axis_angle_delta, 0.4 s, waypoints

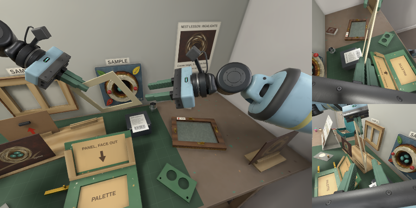R 502 100 331, 2 96 -28, 95 6 29, 35. L 484 309 335, 25 -71 -66, -95 -6 -30, 2. Base. Camera 183 18 523, 79 17 -59, 21 -98 0

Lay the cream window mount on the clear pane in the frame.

right position: -0.2 5.1 -2.0; rotation: 0.99 0.16 -0.02 1.3
left gripper: 0.0
base: 0.0 0.0 0.0
